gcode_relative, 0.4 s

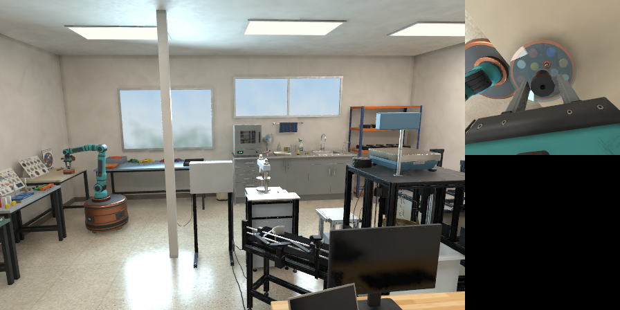R 487 -185 107, 0 0 -100, 85 -53 -1, 54. Base. Camera -508 4426 897, -33 -93 -16, -94 33 -1

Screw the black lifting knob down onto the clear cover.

G91 G1 X-0.8 Y0.2 Z-0.2 A-0.2 B-0.3 C47.8 S54.1
